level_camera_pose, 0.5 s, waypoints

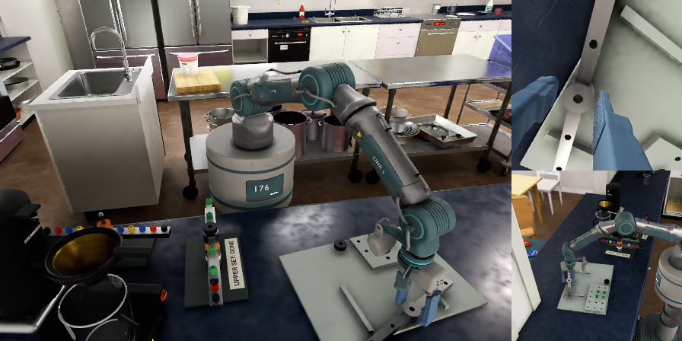R 335 678 525, 4 100 3, -55 0 84, 49. Base. Camera 720, -1 52 86, 100 1 0
R584670381504600503445500584049 B500500500

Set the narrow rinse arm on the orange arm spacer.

R585673381504600503445500584009
